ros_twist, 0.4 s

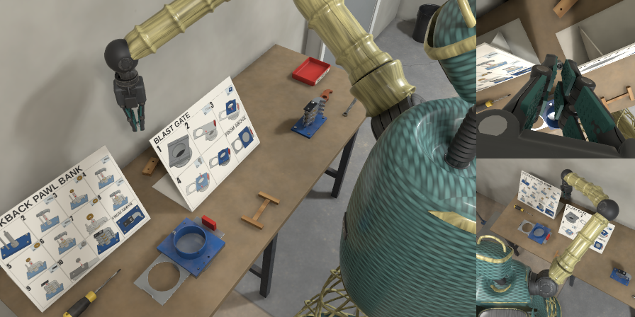R 791 -340 1187, 0 0 -100, -94 -34 0, 9. Base. Camera 377 542 2028, 8 -67 -74, -99 -12 0

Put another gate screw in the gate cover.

twist: {linear: {x: -0.087, y: 0.126, z: 0.062}, angular: {x: 0.01, y: -0.02, z: 0.37}}
gripper: {position: 0.000}
cmd_vel: {linear: {x: 0.000, y: 0.000}, angular: {z: 0.000}}
